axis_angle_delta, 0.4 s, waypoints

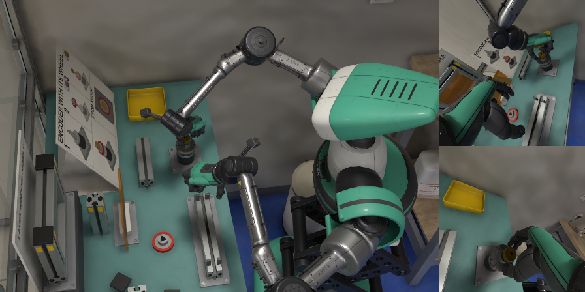R 507 -181 113, 0 0 -100, -37 -93 0, 38, tips 15 20 124, 23 74 126, 6 73 125, -10 40 66, -21 39 59. L 439 65 204, 0 0 -100, -87 50 0, 68, tips 15 -5 124, 24 -88 126, 6 -89 126, -10 -40 66, -22 -39 60. Base. Camera 437 942 1502, -2 -62 -78, -100 -2 4

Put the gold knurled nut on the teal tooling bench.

right position: -0.1 0.0 0.1; rotation: -0.01 0.00 1.00 3.2; gripper: 2.5; thumb: 0.0 0.6 0.0; index: 0.0 -0.9 0.0; middle: 0.0 -0.7 0.0; ring: 0.0 0.0 0.0; little: 0.1 0.0 -0.1
left position: 0.0 0.0 0.0; gripper: 6.9; thumb: 0.0 0.0 0.0; index: 0.0 0.0 0.0; middle: 0.0 -0.1 0.0; ring: 0.0 0.0 0.0; little: 0.1 0.0 0.0
base: 0.0 0.0 0.0
